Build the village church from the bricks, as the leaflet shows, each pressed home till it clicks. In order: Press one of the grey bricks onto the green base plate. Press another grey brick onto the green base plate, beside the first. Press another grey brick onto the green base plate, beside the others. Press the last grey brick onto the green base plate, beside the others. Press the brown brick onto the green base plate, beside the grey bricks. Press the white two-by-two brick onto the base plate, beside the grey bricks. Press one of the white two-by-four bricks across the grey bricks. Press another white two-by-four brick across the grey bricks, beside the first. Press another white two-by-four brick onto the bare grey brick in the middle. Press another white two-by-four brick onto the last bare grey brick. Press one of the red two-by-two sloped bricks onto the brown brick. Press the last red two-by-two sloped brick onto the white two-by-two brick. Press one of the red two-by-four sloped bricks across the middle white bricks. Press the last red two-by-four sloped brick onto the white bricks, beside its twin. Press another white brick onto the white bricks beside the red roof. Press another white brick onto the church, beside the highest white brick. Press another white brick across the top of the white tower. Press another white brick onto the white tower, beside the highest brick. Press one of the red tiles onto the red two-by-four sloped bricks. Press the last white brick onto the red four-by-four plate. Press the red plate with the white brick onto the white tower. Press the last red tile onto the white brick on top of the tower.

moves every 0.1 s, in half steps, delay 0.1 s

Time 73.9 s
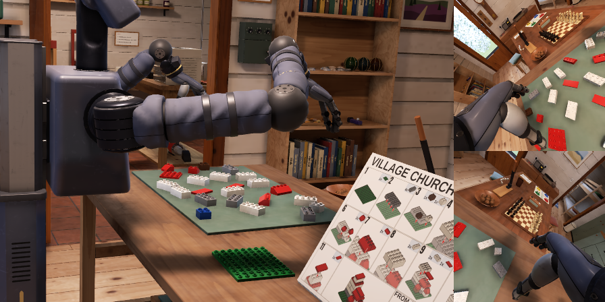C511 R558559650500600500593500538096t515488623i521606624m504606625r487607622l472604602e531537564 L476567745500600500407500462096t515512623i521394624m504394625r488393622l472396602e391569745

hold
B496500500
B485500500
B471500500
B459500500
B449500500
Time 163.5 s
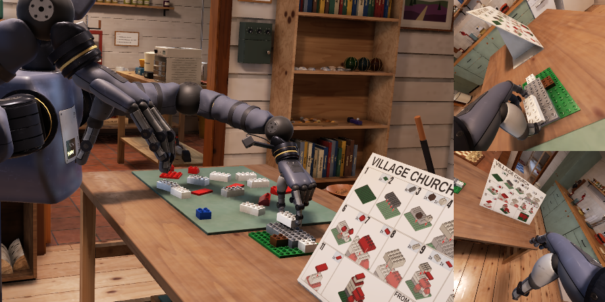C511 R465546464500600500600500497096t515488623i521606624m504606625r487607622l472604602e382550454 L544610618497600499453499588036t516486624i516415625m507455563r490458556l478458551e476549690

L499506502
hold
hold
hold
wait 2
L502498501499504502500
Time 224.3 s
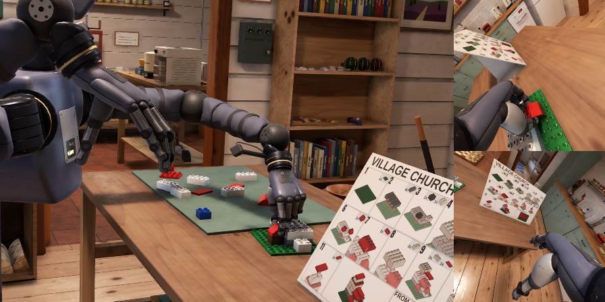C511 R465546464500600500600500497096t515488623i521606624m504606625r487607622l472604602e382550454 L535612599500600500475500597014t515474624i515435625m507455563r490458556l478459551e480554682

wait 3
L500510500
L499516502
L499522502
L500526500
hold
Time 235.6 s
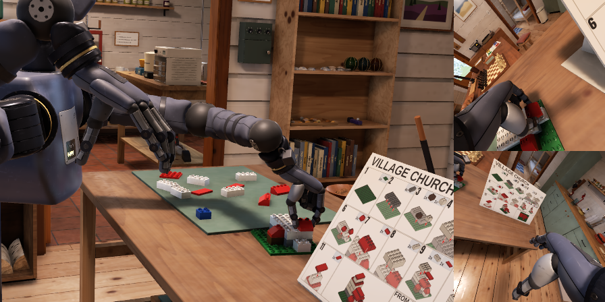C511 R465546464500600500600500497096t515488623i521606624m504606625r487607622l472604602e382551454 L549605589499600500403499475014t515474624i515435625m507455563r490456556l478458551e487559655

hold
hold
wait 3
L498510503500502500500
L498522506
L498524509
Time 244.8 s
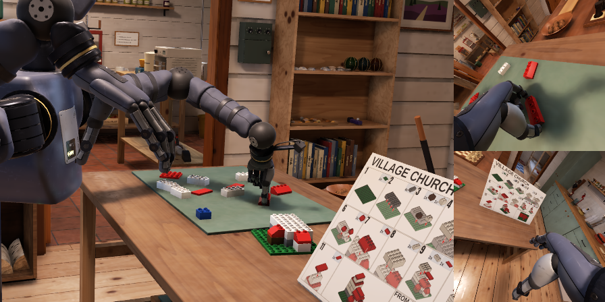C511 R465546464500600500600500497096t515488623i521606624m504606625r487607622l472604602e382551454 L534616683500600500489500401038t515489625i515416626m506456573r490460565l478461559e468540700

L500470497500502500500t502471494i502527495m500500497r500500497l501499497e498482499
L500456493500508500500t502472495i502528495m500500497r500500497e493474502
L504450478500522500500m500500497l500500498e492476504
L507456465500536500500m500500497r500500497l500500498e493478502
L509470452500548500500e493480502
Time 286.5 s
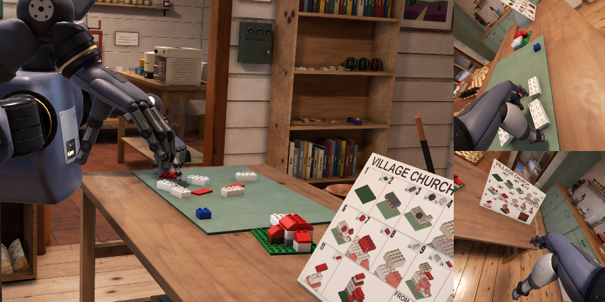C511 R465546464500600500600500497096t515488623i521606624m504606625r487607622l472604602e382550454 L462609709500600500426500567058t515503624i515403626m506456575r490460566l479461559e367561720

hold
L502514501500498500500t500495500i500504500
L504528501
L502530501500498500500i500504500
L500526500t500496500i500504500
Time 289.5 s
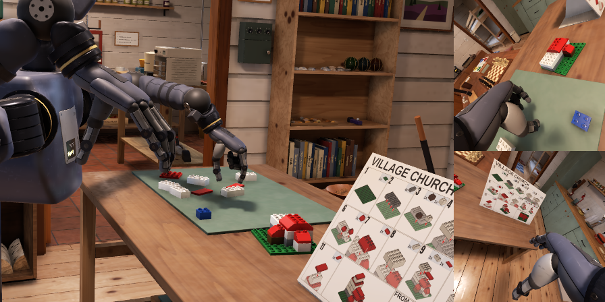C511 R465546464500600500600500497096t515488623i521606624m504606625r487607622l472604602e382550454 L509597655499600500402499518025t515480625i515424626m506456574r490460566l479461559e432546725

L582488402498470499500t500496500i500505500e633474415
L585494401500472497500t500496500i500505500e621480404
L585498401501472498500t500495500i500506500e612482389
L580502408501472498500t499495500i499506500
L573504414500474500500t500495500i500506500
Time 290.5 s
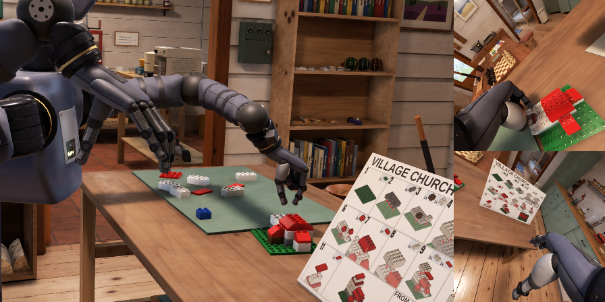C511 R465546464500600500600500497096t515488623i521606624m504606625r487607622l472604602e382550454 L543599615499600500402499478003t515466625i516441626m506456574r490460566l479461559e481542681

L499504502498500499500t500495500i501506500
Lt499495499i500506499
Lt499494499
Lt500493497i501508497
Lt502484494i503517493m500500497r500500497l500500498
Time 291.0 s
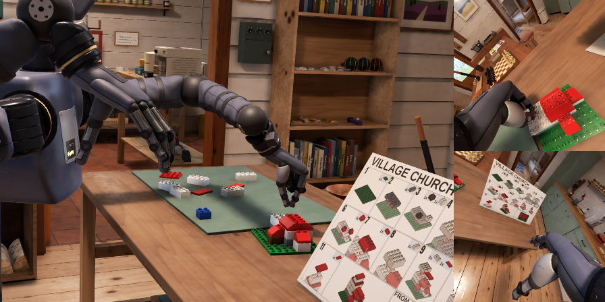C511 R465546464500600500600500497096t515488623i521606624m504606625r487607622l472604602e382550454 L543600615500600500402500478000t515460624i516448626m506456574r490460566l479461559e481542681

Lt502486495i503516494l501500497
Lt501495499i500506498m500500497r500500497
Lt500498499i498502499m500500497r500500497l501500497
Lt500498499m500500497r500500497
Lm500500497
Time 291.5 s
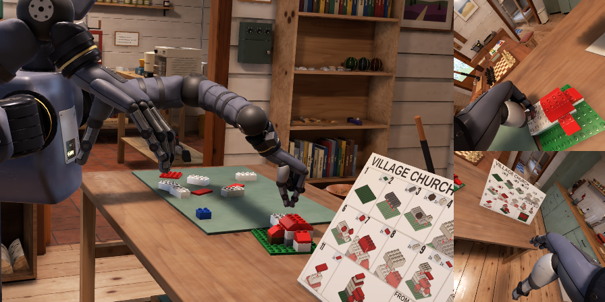C511 R465546464500600500600500497096t515488623i521606624m504606625r487607622l472604602e382550454 L543600615500600500402500478000t515460624i517449625m506456570r490460562l479461556e481542681

L502500517500498500500t501504500i500496501m500500499r500499500
L510500540500496500500t500523502i498476503m500500503r500500502l500500502e490492520
L515500569500492500500t500540501i498463502m500500506r500500504
L521498591500490500500t500539500i499460499m500500506r500500504
L522500610500490500500m500500502r500499503l500500502
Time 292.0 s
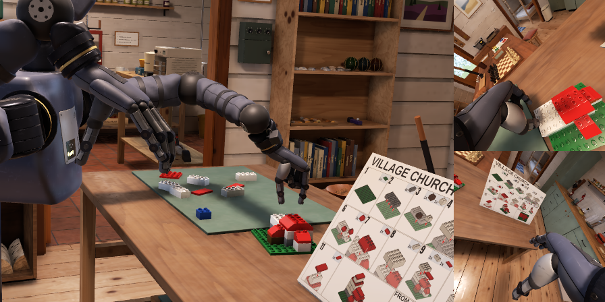C511 R465546463500600500600500497096t515488623i521606624m504606625r487607622l472604602e382550454 L546600625500600500403500474033t514487626i515421628m506456572r490460563l479461557e478542685

L522500620500488500500m500500501r500500502
L512502627500486500500t500503499l500500502e457502560
L494504626500486500500e450500562
L476506625500484500500e439502567
L461508621500484500500e432506566
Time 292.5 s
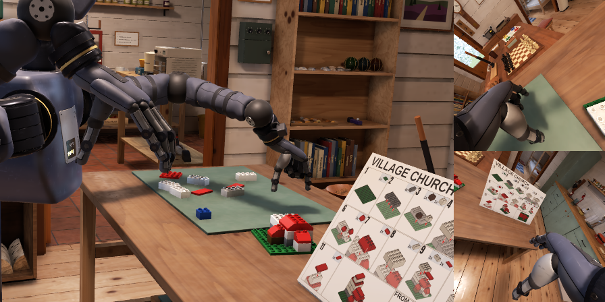C511 R465546464500600500600500497096t515488623i521606624m504606625r487607622l472604602e382550454 L548601658500600500407499463059t515503624i515403626m506456574r490460566l479461559e467543702

L446508614500486500500e422506566
L432508606500486500500
L417508595500486500500
L407506585502486501500
L406506574502486501500
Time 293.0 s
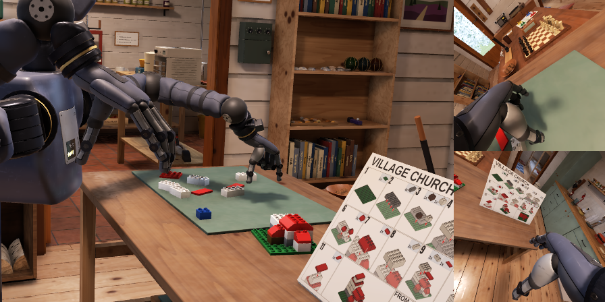C511 R465546464500600500600500497096t515488623i521606624m504606625r487607622l472604602e382550454 L528603689500600500414500449059t515503624i515403626m506456574r490460566l479461559e439546722

L412506566500488500500
L428516551500492500500
L453526535502494501500
L477528517
L492520507
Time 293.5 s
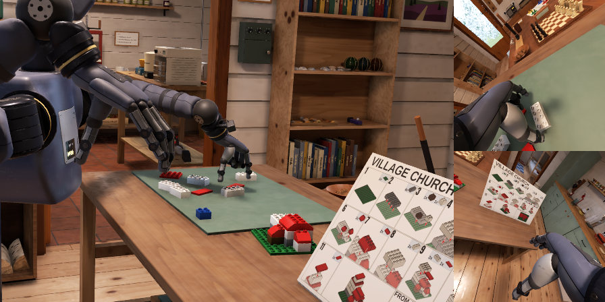C511 R464546464500600500600500497096t515488623i521606624m504606625r487607622l472604602e382550454 L512607701500600500418500443059t515504624i515403626m506456574r490460566l479461559e422549728

L499510502
L500504500
hold
hold
L498512499t500497500
L498526499t500494500i499504499
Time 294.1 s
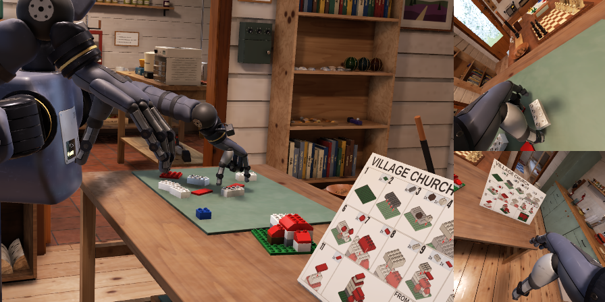C511 R465546464500600500600500497096t515488623i521606624m504606625r487607622l472604602e382550454 L511609701500600500418500443059t515504624i515403626m506456574r490460566l479461559e421550728

L498530499500498500500t500494500
L498526499t500494500i499504499
L500518500t500494500i500506500
L500510500t500494500i500507500
Lt500494500i500507500
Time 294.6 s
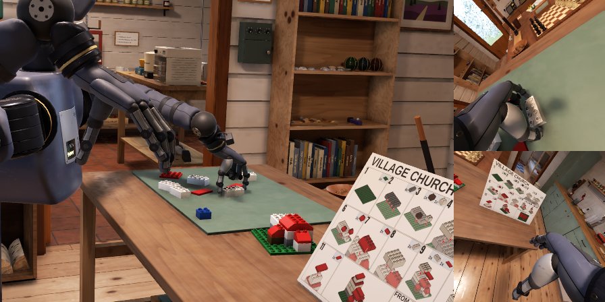C511 R465546464500600500600500497096t515488623i521606624m504606625r487607622l472604602e382550454 L511616701500600500418500442048t515495624i515408625m506456574r490460566l479461559e422551728

Lt500495500i500506500
Lt500495500i500506500
Li501506500
L500496500t501485499i502516499m500500498r500499498l500500499
L502478497t502474497i503525497m500500497r500500497l501500497
L504456488500502500500t502471496i502528496m500500497
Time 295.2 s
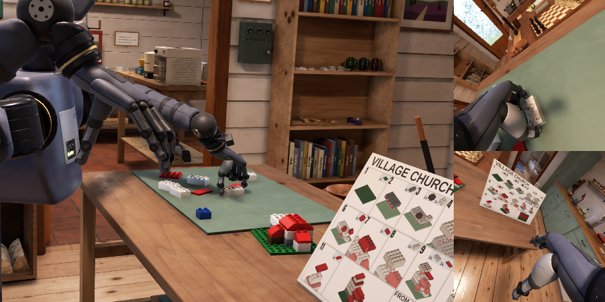C511 R465546464500600500600500497096t515488623i521606624m504606625r487607622l472604602e382550454 L511616701500600500418500442039t515491624i515416625m506456574r490460566l479461559e422551728

L513444462500506500500t502470495i502528495m500500497r500500497
L524446435500508500500m500500497r500500497l500500498e545482487
L536460407499512502500m500500497l500500498e571478479
L542476391499514502500t503471495m500500497r500500497l500500498e590478468
L544482385500516500500m500500497l500499498
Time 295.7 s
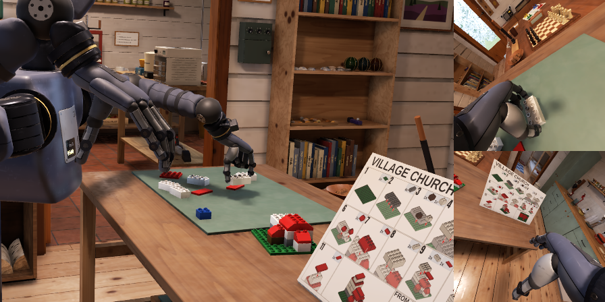C511 R465546464500600500600500497096t515488623i521606624m504606625r487607622l472604602e382550454 L516604688500600500415500447038t514489624i515417625m506456569r490460561l479460555e431547726

L544480383500516500500
L543476384500514500500m500500497r500499498l500499498
L542474386500514500500e588480437
L544476385498516499500e581478433
L544478385498516499500m500499498r499499498l500499499e577480425
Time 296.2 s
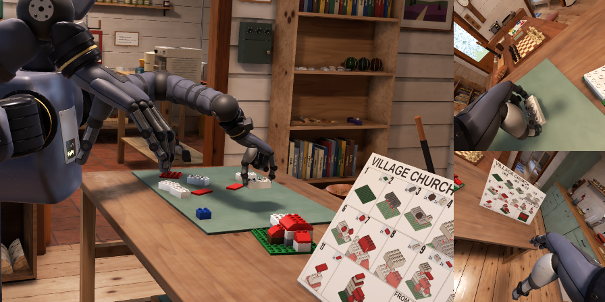C511 R465546464500600500600500497096t515488623i521606624m504606625r487607622l472604602e382550454 L528598657499600500409500460038t515489625i515417625m506456564r490459558l478459552e456542712

L543486384500516500500e573490420
L543492384500514500500e568494414
L541500390498514499500r500498499e557498418
L535506404498512499500e547500422
L526516429498510499500
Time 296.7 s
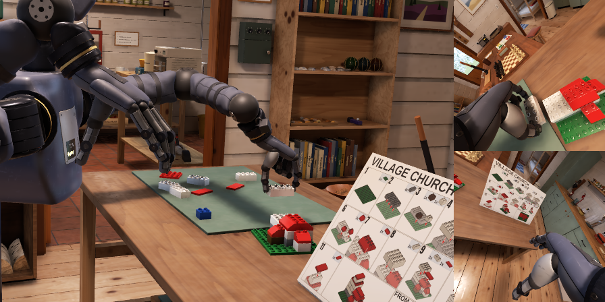C511 R465546464500600500600500497096t515488623i521606624m504606625r487607622l472604602e382550454 L539595626499600500404499473038t515489625i515417625m506455562r490458556l478458551e476539690

L517524455500506497500
L509522482
L502516497
hold
hold
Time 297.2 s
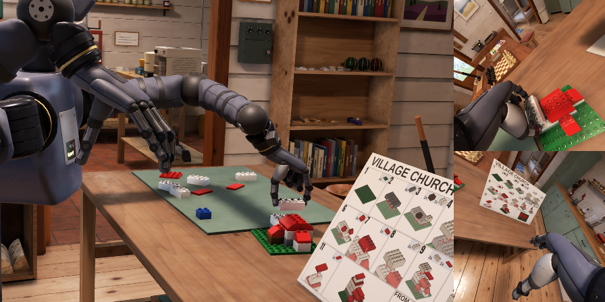C511 R465546464500600500600500497096t515488623i521606624m504606625r487607622l472604602e382551454 L544600615500600500403500477038t515489625i515417625m506455562r490457556l478458551e481542681

L500500500
hold
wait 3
L497510500
L497520500
L498522499
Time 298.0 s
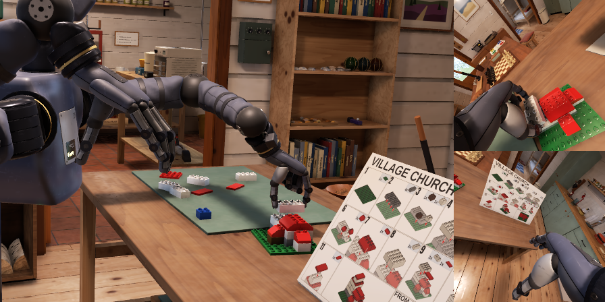C511 R465546464500600500600500497096t515488623i521606624m504606625r487607622l472604602e382551454 L543602615500600500403500477038t515489625i515417625m506455562r490457556l478458551e481543681

L501520498500498500500
L501516498
L500510497
L500508500
L500506500
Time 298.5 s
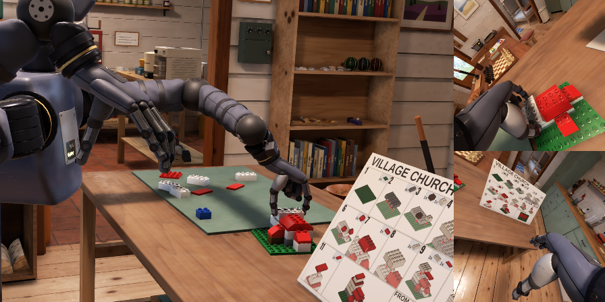C511 R465546464500600500600500497096t515488623i521606624m504606625r487607622l472604602e382551454 L543606614500600500403500477038t515489625i515417625m506455562r490457556l478458551e481545680

L500504500
hold
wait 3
L500514500500500503500t502459489i504540489
L500524500t503454486i505544486
L499534502499500504500t504453485i507546485
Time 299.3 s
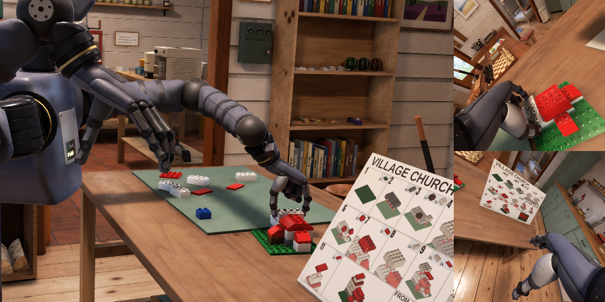C511 R465546464500600500600500497096t515488623i521606624m504606625r487607622l472604602e382551454 L543606614500600500403500477038t515489624i514417625m506455562r490457556l478458551e481546680

L500542503
L502540501500502507500
L501534508
L500514510502498501500e500494500
L499498512502498497500
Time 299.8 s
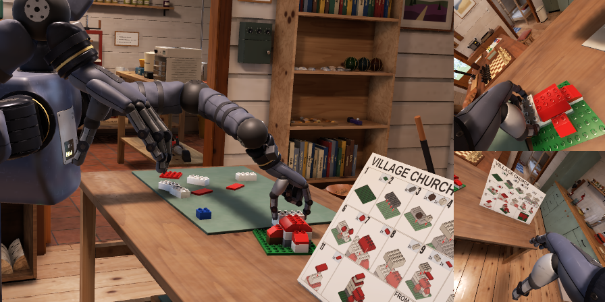C511 R464546463500600500600500497096t515488623i521606624m504606625r487607622l472604602e382550454 L543608613498600499402498478036t512487624i513415624m506455562r490457556l478458551e482547679

L500496510
hold
hold
L498498499501498498500
hold
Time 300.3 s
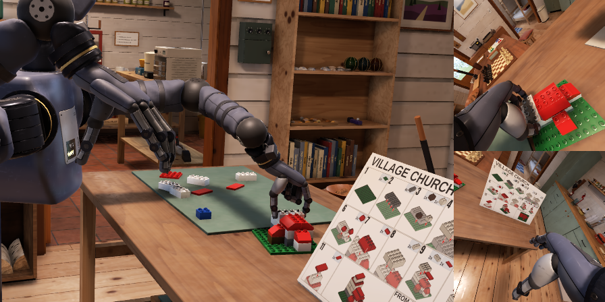C511 R465546464500600500600500497096t515488623i521606624m504606625r487607622l472604602e382550454 L543608614499600500403499477036t514487624i513415624m506455562r490457556l478458551e481545680

L501498498
Lt502465491i506538492
Lt500488499i502513500
L500496500t500501500i500499500
Lt500502500i499498500
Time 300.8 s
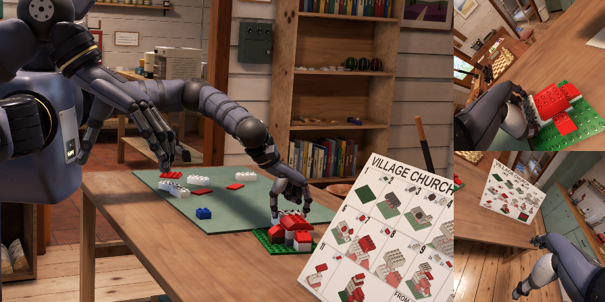C511 R465546464500600500600500497096t515488623i521606624m504606625r487607622l472604602e382550454 L543607614500600500403500476038t514488624i513414625m506455562r490457556l478458551e481545679

L499492502t500503500i499497500
L498476509t500503500i499496500
L497462520t501513499i501490500m500501505r500502504l501502502
L492460550t501514500i502488501m500501506r500501503l500501503
L487468583t501511500i503494501m500499507r500502507l501502506
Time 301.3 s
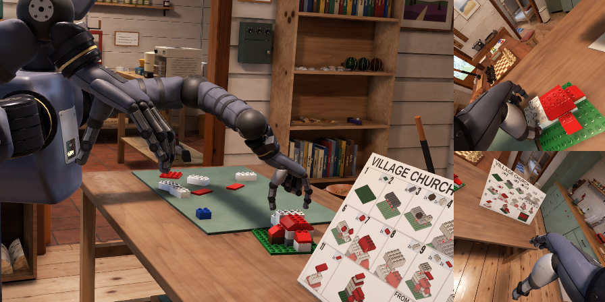C511 R465546463500600500600500497096t515488623i521606624m504606625r487607622l472604602e382550454 L543601617500600500403500477051t515497624i513406625m506456565r490458558l478459552e480543681

L484482611499498502500t500504500i502500500m500500506r500500504e446492587
L481494624i501504500m500500505r500501503l500500503e435498592
L480502628500498500500t500499500i500499499m500501504r500500502l500500502e430504585
L482504627i500497498r500500502l500500502e424506580
L482502627500498500500i500496498r500500502e420508572
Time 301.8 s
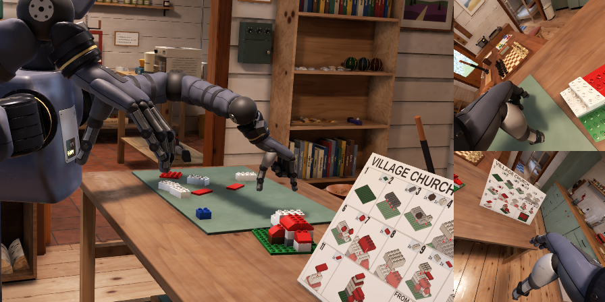C511 R465546464500600500600500497096t515488623i521606624m504606625r487607622l472604602e382550454 L538598648500600500403500475057t515504624i515407627m506456573r490459563l478460558e466542703

L482504627i500496498r500500502e423512562
L482508627502498501500i500496498e419510557
L480508628502496501500i500496498r500501501
L482510627i500496498
L482510627500498500500i500496498
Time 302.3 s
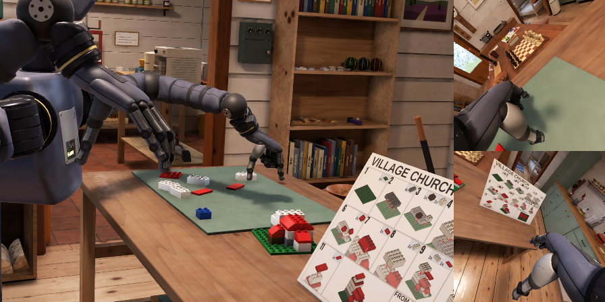C511 R465546464500600500600500497096t515488623i521606624m504606625r487607622l472604602e382550454 L533600682500600500404500473056t515503624i515407627m506457574r490460566l479461559e444545720

L482510627500498500500i500496498
L482508627i500496498
L482506627500498500500i500496498
L480506628500496500500i500496498
L482506627i500496498
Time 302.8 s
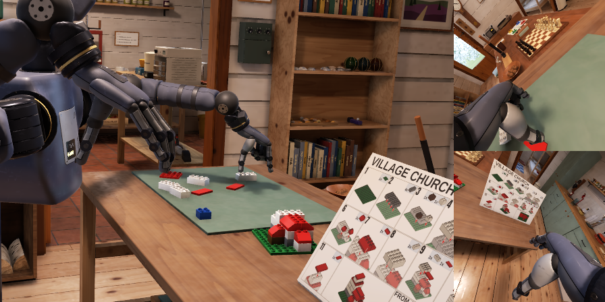C511 R465546464500600500600500497096t515488623i521606624m504606625r487607622l472604602e382550454 L528602717499600500404499471056t515503624i515408627m506457574r490460566l479461559e427548727

L481506624i500496498
L482508617500498500500i500496498
L486510605i500496498
L488518579501498498500i500495498e503498500
L492526550i500495498e503498500
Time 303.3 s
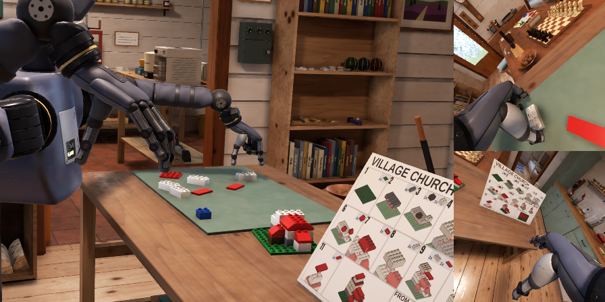C511 R465546464500600500600500497096t515488623i521606624m504606625r487607622l472604602e382550454 L524605748500600499405499470056t515503624i515408627m506457574r490460566l479461559e422550728

L496524525e504500501
L500516507i500496498e503502500
L501508498i500496498e502502501
Li500496498e500500500
Li500496498
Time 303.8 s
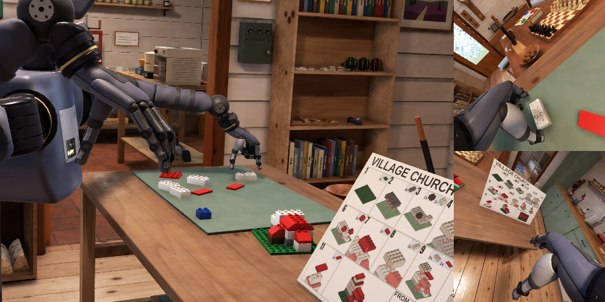C511 R465546464500600500600500497096t515488623i521606624m504606625r487607622l472604602e382550454 L523609752500600500405500469056t515503624i515408627m506456574r490460566l479461559e423550728

Li500496498
L500502500t500494500i500494498
L500512497500498500500i500495498
L499524494t500494500i500495498
L498530496t500494500i500496498
L498528499t500494500i500496498
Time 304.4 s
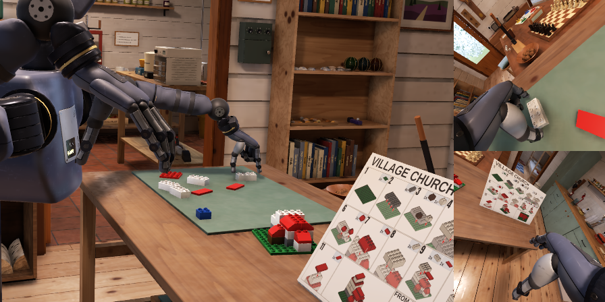C511 R465546464500600500600500497096t515488623i521606624m504606625r487607622l472604602e382550454 L523614751500600500405500468050t515496624i515407627m506456574r490460566l479461559e423550728

L500518500t500494500i500496498
L500510500t500495500i500491498
Lt500495500
Lt500495500
Lt500496500
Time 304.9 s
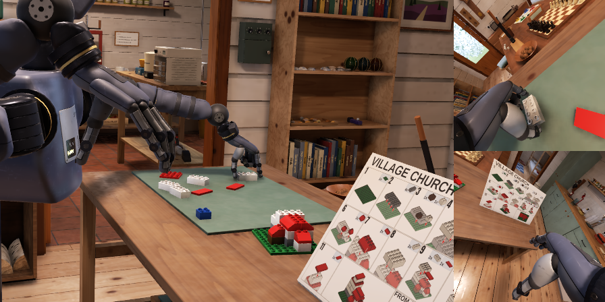C511 R465546464500600500600500497096t515488623i521606624m504606625r487607622l472604602e382550454 L523616751500600500405500468046t515489624i515400626m506456574r490460566l479461559e424551728

Lt500497500
Lt500497500
Lt500496500i500506502
Lt500499500i500502500
Li500510500
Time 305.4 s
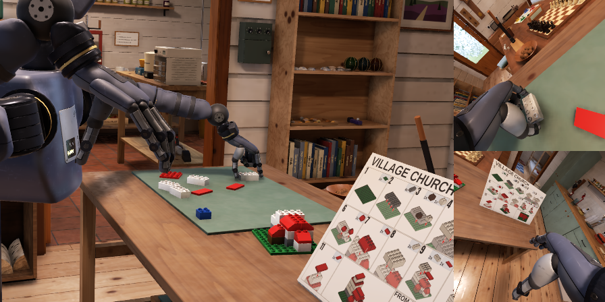C511 R465546464500600500600500497096t515488623i521606624m504606625r487607622l472604602e382550454 L523616751500600500405500468040t515484624i515402626m506456574r490460566l479461559e424551728

Li500508499
Li500510499
Lt500499500i500501500
Lt501487498i501509501m500500498r500499498l500500499
Lt502476496i501519501m500500497r500500497l500500497
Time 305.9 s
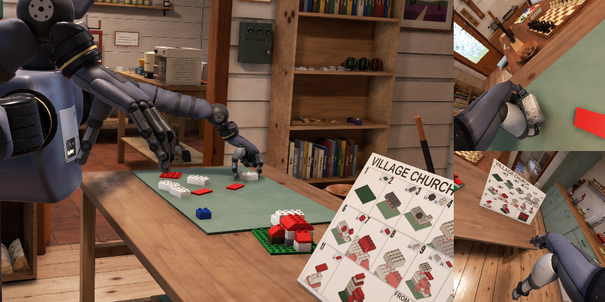C511 R465546464500600500600500497096t515488623i521606624m504606625r487607622l472604602e382550454 L523616751500600500405500468038t515486624i515409625m506456574r490460566l479461559e424551728

Lt502473494i502526499m500500497l501500497
Li501527499m500500497r500500497
Lt501475494i501528498m500500497r500500497l501499498
Lm500500497l500499498
Lt502475494m500500497r500500497l500500498
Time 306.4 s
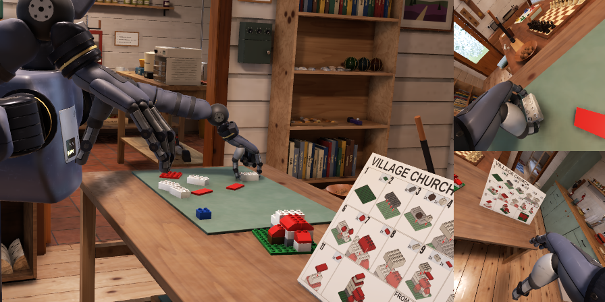C511 R465546464500600500600500497096t515488623i521606624m504606625r487607622l472604602e382550454 L523616751500600500405500468034t515482624i515410626m506456568r490460561l479460555e424551728

Lm500500497l500500498
hold
Lm500500497r500499498l500499498
hold
hold
L501478496i503528498m500499498r499499498l500499499
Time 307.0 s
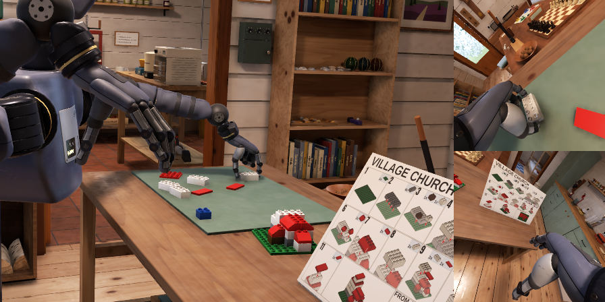C511 R465546464500600500600500497096t515488623i521606624m504606625r487607622l472604602e382550454 L523616751500600500405500468034t515482624i514410626m506456564r490459558l478459552e424551728

L501456488
L506444462
L509448432r500498499
L513464404502502501500
L516480387
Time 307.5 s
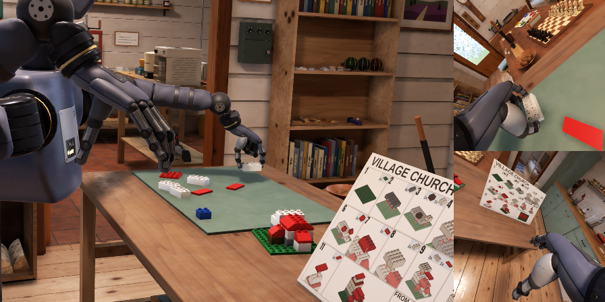C511 R465546464500600500600500497096t515488623i521606624m504606625r487607622l472604602e382550454 L525604738500600500405500469034t515482624i516410626m506455562r490457556l478458551e422549728

L519488379499502502500
L518490378499502502500
L518490378500504500500
L516486379
L516482379
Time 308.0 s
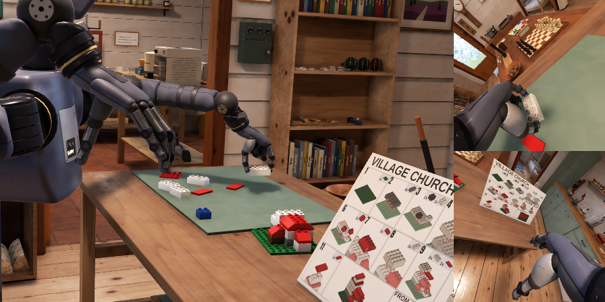C511 R465546464500600500600500497096t515488623i521606624m504606625r487607622l472604602e382550454 L529602708500600501404500471034t515482624i516410626m506455562r490457556l478458551e428549727

L516482379499502502500
Re501500498 L516482379499504502500e565466471
L516482379e568460466
L518478381500502500500e570470460
L518486378499504502500
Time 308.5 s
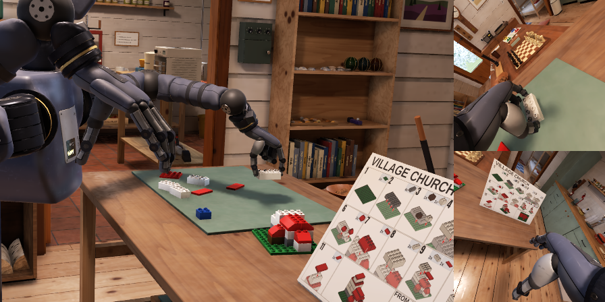C511 R465546464500600500600500497096t515488623i521606624m504606625r487607622l472604602e382550454 L534597676500600500404500473034t515482624i516410626m506455562r490457556l478458551e444544720

L519490379
L516496379500502500500
L516498379500504500500e575490431
L516500379e572484422
L516502387498502499500
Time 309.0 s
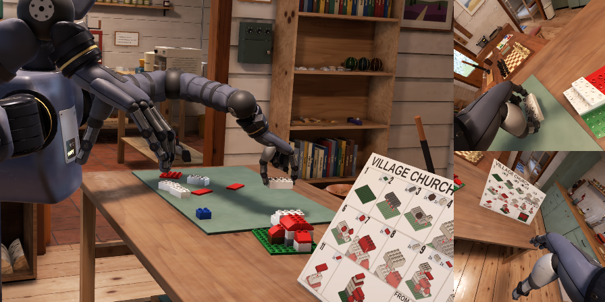C511 R465546464500600500600500497096t515488623i521606624m504606625r487607622l472604602e382550454 L538595643499600500403499475034t515482624i516410626m506455562r490457556l478458551e464541705

L513506400
L510516427500502500500
L505526454500502500500
L503522480
L501516496
